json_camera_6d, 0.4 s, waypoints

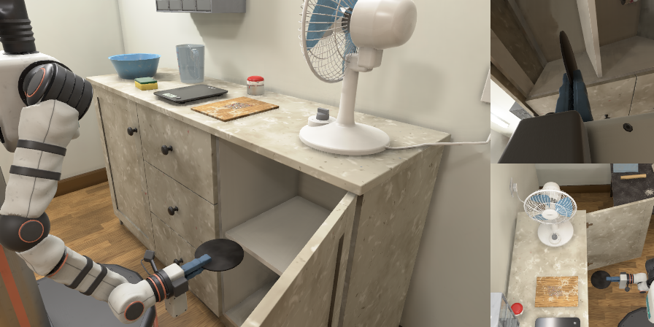R -101 250 890, 75 -28 60, 0 91 42, 4. Camera 1096, 0 -91 -41
{"arm": {"position": [-0.101, 0.250, 0.890], "rotation": [0.665, 0.309, -0.680, 0.003, 0.910, 0.415], "gripper": 0.004}}

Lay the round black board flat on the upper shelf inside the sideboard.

{"arm": {"position": [-0.101, 0.290, 0.908], "rotation": [0.665, 0.308, -0.681, 0.003, 0.910, 0.415], "gripper": 0.000}}
